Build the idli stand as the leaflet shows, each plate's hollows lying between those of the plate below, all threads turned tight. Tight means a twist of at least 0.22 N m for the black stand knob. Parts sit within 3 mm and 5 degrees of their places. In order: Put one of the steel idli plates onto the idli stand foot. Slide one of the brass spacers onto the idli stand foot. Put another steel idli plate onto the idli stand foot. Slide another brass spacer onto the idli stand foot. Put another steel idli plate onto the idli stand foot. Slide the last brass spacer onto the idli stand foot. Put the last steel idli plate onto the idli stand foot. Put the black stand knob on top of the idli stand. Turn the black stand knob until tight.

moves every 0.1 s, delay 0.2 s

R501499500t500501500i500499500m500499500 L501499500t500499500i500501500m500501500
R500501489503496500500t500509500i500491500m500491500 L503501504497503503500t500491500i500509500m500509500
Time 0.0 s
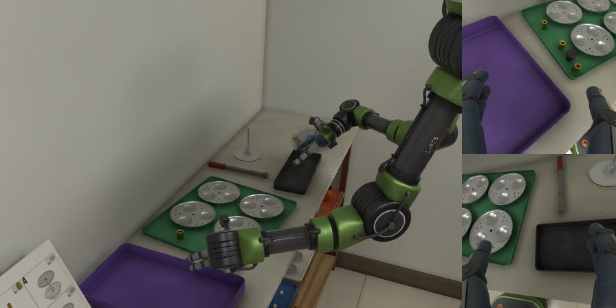C527 R563705660429570509526514596126t500425646i512574647m488574647e652654600 L496705515465568565589503545126t500575645i512426647m488426647e583649484

R498503472509491500500t500512500i500488500m500488500 L506503510492507507500t500488500i500512500m500512500
R497505455514485500500t500511500i500489500m500489500 L509505516488511511500t500489500i500511500m500511500
R496505446516483499500t500510499i500490499m500490499 L510506519486513513500t500489500i500511500m500511500
R496505443517481499500t500511500i500489500m500489500 L511507521485515513500t500489500i500511500m500511500
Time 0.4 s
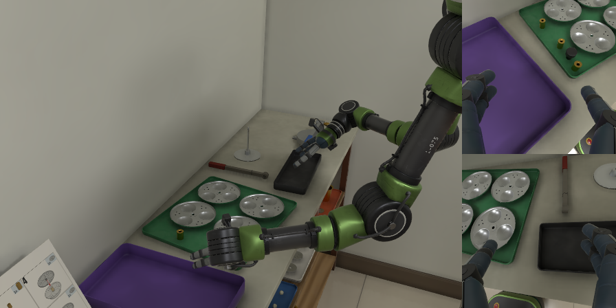C527 R562706656429570508521509597112t500435646i512564647m488564647e653654599 L496706516464569563591509541112t500565646i512436647m488436647e584650485

R495505443517481499500t500511500i500489500m500489500 L511507521484515514500t500489500i500511500m500511500
R495506443518480500500t500512500i500488500m500488500 L511508521484515514500t500489500i500511500m500511500
R495506443518481500500t500511500i500489500m500489500 L511508521484515514500t500489500i500511500m500511500
R496506442517481500500t500511500i500489500m500489500 L511508521484515514500t500489500i500511500m500511500
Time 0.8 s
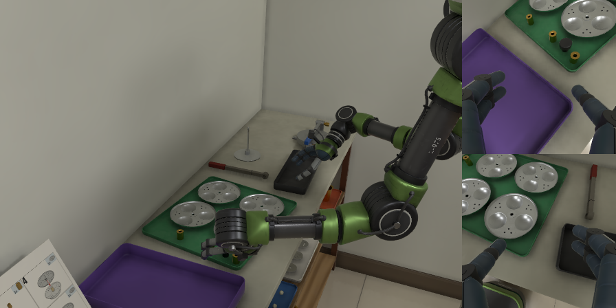C527 R560708638429570507501490600087t500448646i512551647m488551647e658655591 L500708523463573557593528524087t500553646i512449647m488449647e589651489

R496506442517481499500t500511500i500488500m500488500 L511507521484515514500t500489500i500511500m500511500
R496506443517480499500t500512500i500488500m500488500 L509505517488512511500t500489500i500512500m500512500
R496506443518480499500t500512500i500488500m500488500 L506503511492507507500t500488500i500512500m500512500
R495506443517480499500t500512500i500488500m500488500 Lt500488500i500512500m500512500
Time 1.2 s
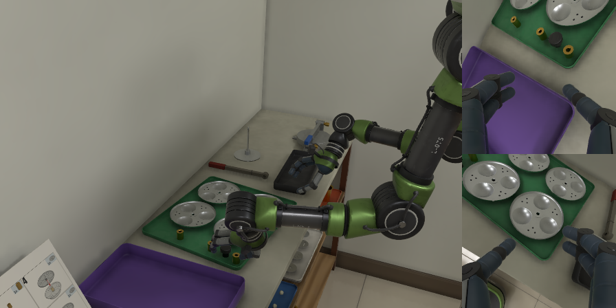C527 R557710620429570506480471594060t500461646i512538647m488538647e665654586 L503711529460576551589545502061t500540646i512461647m488461647e595653491

R495506443517481500500t500513500i500487500m500487500 Lt500498499i500502499m500502499
R495506442517481500500t500505499i500496499m500496499 Lt500490497i500508498m500508498
R496506442517481500500t500515495i500488497m500488497 Lt500495500i500505500m500505500
R495505442517480499500t500504499i500497499m500497499 Lt500491498i500507499m500507499
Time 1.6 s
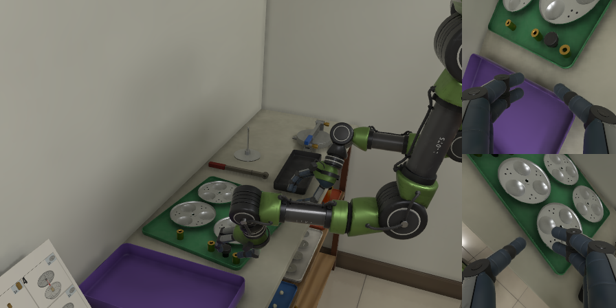C527 R555712602429570505461455580031t500476646i512523647m488523647e669654587 L504712531459577549587549496040t500529646i512472647m488472647e597653492

R495505443517480499500t500513496i500489497m500489497 Lt500482494i500514496m500514496
R495505443517480499500t500496502i500502501m500502501 Lt500497500i500503500m500503500
R496506443517481499500t500506498i500495499m500495499 Lt500491497i500508498m500508498
R495506443517481499500t500493503i500504502m500504502 Lt500510504i500494503m500494503
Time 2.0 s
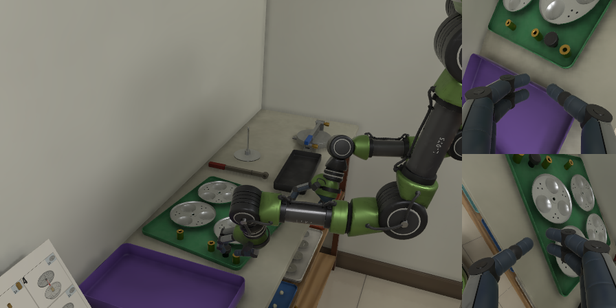C527 R552714584429570503445442560013t500486643i512516645m488516645e669654591 L504712531459577549587549496015t500515642i512483644m488483644e597653492

R496506442518481499500
R495505442518480499500t500494502
R495505442517480499500
R495506443517481499500
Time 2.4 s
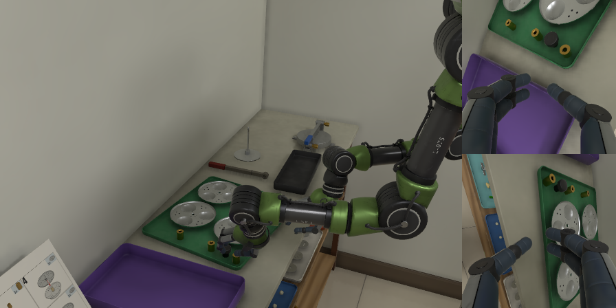C527 R549717563430571502433433531021t500480645i512518646m488518646e659655592 L504712531459577549587549496026t500522645i512479647m488479647e597653492

R495506443517481499500
R496506443517481499500
R496505442517481499500
R497504453514484499500
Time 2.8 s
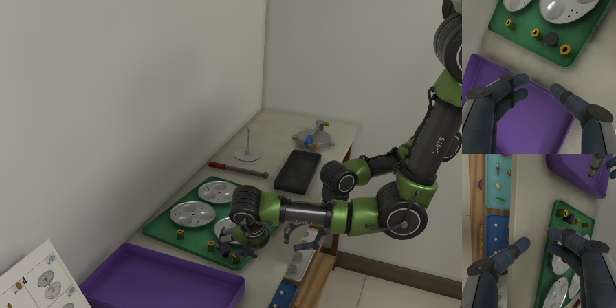C527 R547719545431572501428431504022t500480645i512519646m488519646e648654586 L504712531459577549587549496028t500523645i512478647m488478647e597653492

hold
R500500487504495500500
hold
hold
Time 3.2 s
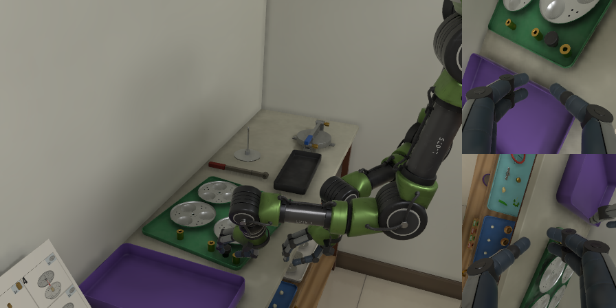C527 R545720533431573501428432486022t500480645i512519646m488519646e641653580 L504712531459577549587549496028t500523645i512478647m488478647e597653492

hold
hold
hold
hold
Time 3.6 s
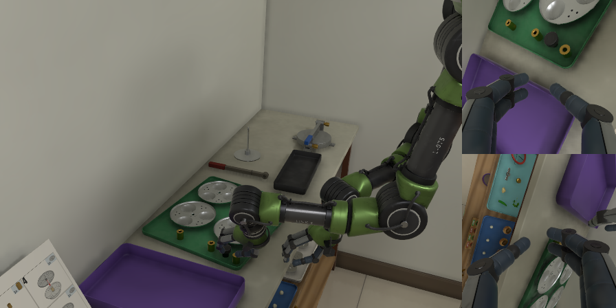C527 R545720533431573501428432485022t500480645i512519646m488519646e641652579 L504712531459577549587549496028t500523645i512478647m488478647e597653492

R502500501 L502498500
hold
hold
L502499501
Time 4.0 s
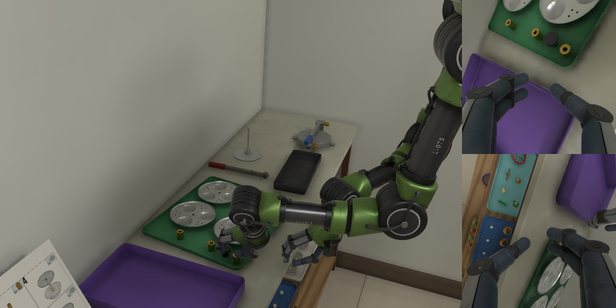C527 R545720533431573501428432485022t500480645i512519646m488519646e640652579 L504712531459577549587549496028t500523645i512478647m488478647e597653492

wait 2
B500499500
B502494500
B506486500
B510475501
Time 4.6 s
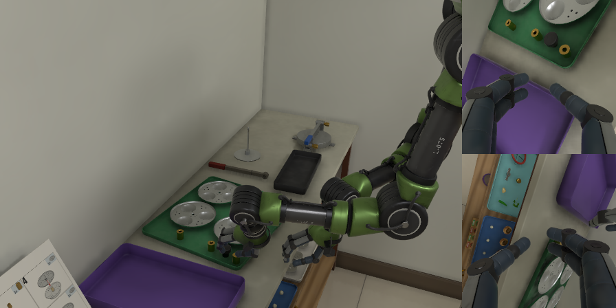C527 R545720533431573501428432485022t500480645i512519646m488519646e641652579 L504712531459577549587549496028t500523645i512478647m488478647e597653492

B513465501
R501499505 B516457501
B519450501
B521444501
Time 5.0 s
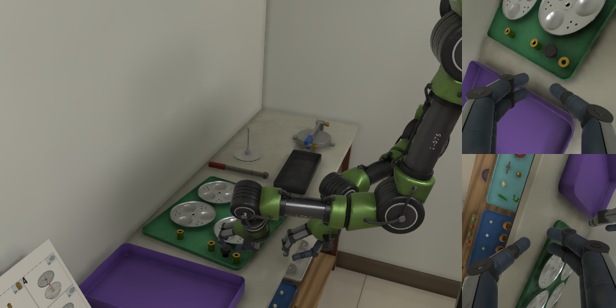C527 R546720542431573501428432484022t500480645i512519646m488519646e641653590 L504712540459577549587549497028t500523645i512478647m488478647e598653502

B522439501
B524436501
B525435502
B524436502
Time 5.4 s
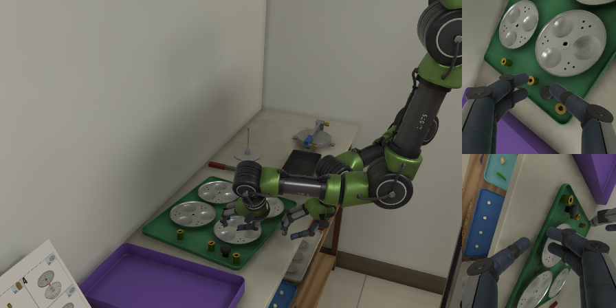C527 R547720567431573500428432484022t500480645i512519646m488519646e642652614 L506712565459577549587549497028t500523645i512478647m488478647e599653527

B523437501
B522440501
B521446501
B518453501
